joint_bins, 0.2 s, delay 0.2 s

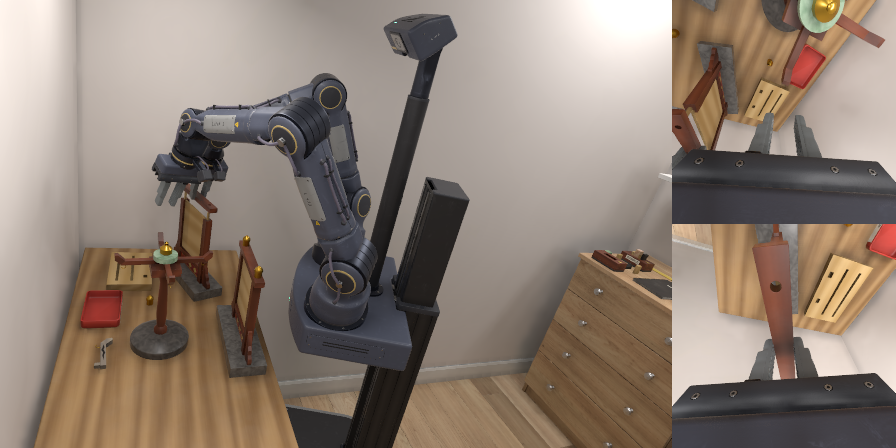R joints -50 36 -41 96 -18 53 73, 506 -154 289, 23 -26 -94, 75 66 0, 23. L joints -14 29 16 89 -35 57 -4, 528 55 342, 32 -10 -94, 69 70 16, 26. Torso joints 570. Base. Camera 169 1124 817, -6 -92 -39, -98 -2 20

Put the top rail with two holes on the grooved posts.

128 128 128 128 128 128 128 0 128 128 128 128 128 128 128 59 128 128 128 128
